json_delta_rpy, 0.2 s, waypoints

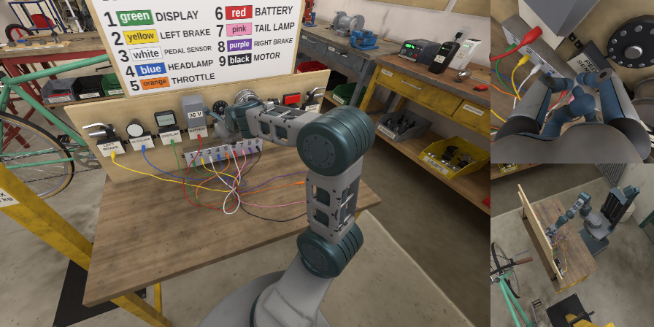R 645 -117 192, 69 -9 -72, -12 -99 0, 3, tips 0 -9 156, 23 0 158, 0 13 157, 23 0 98. Base. Head -27 43. Camera 14 125 671, 64 -33 -69, -46 -89 0

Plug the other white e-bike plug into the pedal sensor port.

{"arm": {"position": {"x": -11.6, "y": 1.5, "z": -0.1}, "rotation": {"roll": 0.0, "pitch": 0.1, "yaw": 0.0}, "grip": 0.00, "thumb": {"thumb_x": 0.0, "thumb_y": 3.1, "thumb_z": -0.9}, "index": {"index_x": -0.1, "index_y": 0.0, "index_z": 0.0}, "middle": {"middle_x": 0.0, "middle_y": -3.6, "middle_z": -1.2}, "ring": {"ring_x": -0.1, "ring_y": 0.0, "ring_z": 0.0}}, "base": {"forward": -0.1, "left": 0.0, "turn_left": 0.0}, "head": {"pan": 0.2, "tilt": 0.0}}
